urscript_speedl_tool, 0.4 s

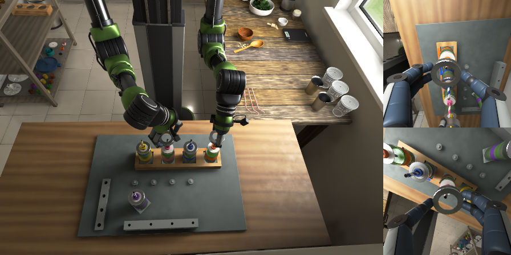R -48 717 377, 0 100 0, -80 0 -60, 50, tips 0 -33 145, 12 34 147, -12 34 146. L 140 715 384, 0 100 0, -11 0 -99, 50, tips 0 33 145, 12 -34 147, -12 -34 147. Base. Camera 1808, 5 86 51, 100 -6 0

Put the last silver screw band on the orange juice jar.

speedl(in_tool([-0.002, -0.001, 0.027, 0.00, 0.00, -0.07]), a=5) # right
rq_move(184) # right
set_thumb([0.000, 0.000, 0.000]) # right
set_index([0.000, 0.000, 0.000]) # right
set_middle([0.000, 0.000, 0.000]) # right
speedl(in_tool([0.000, 0.002, 0.027, 0.00, 0.00, 0.04]), a=5) # left
rq_move(185) # left
set_thumb([0.000, 0.000, 0.000]) # left
set_index([0.000, 0.000, 0.000]) # left
set_middle([0.000, 0.000, 0.000]) # left
set_base([0.000, 0.000, 0.000])
